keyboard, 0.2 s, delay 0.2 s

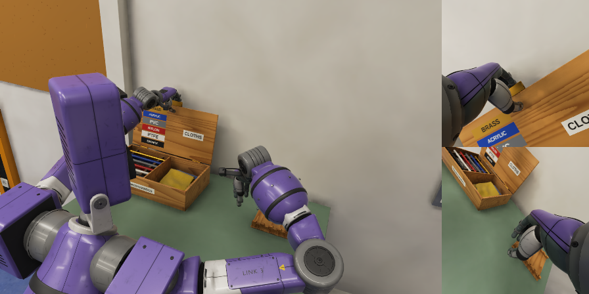R 94 585 792, 0 100 0, -4 0 100, 26, tips 15 26 124, 21 67 125, 4 68 125, -12 67 121. L -170 471 1289, 24 79 57, -31 62 -72, 30, tips 15 -24 124, 21 -69 125, 4 -70 125, -13 -70 122. Base. Camera 787, 3 46 89, 100 -6 0

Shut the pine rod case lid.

R> x1 L> f1
